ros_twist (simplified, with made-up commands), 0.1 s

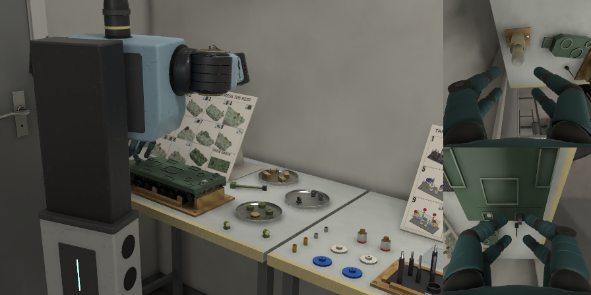R 365 165 887, 7 19 -98, -96 29 -1, 23, tips 18 -20 131, 19 18 130, -19 17 131, -19 -17 131. L 531 367 937, -24 10 -97, -39 -92 0, 48, tips 19 32 131, 19 -32 131, -19 -32 131, -19 31 131. Base. Camera -1081 -774 1449, 87 39 -30, 41 -91 0

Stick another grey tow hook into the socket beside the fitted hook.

right_twist: {linear: {x: 0.058, y: -0.250, z: 0.023}, angular: {x: 0.05, y: -0.09, z: 0.25}}
right_gripper: {position: 0.032}
right_thumb: {thumb_x: 0.000, thumb_y: 0.000, thumb_z: 0.000}
right_index: {index_x: 0.000, index_y: -0.016, index_z: 0.001}
right_middle: {middle_x: 0.000, middle_y: 0.000, middle_z: 0.000}
right_ring: {ring_x: 0.000, ring_y: 0.000, ring_z: 0.000}
left_twist: {linear: {x: 0.000, y: 0.000, z: 0.000}, angular: {x: 0.00, y: 0.00, z: 0.00}}
left_gripper: {position: 0.048}
left_thumb: {thumb_x: 0.000, thumb_y: 0.000, thumb_z: 0.000}
left_index: {index_x: 0.000, index_y: 0.000, index_z: 0.000}
left_middle: {middle_x: 0.000, middle_y: 0.000, middle_z: 0.000}
left_ring: {ring_x: 0.000, ring_y: 0.000, ring_z: 0.000}
cmd_vel: {linear: {x: 0.000, y: 0.000}, angular: {z: 0.00}}
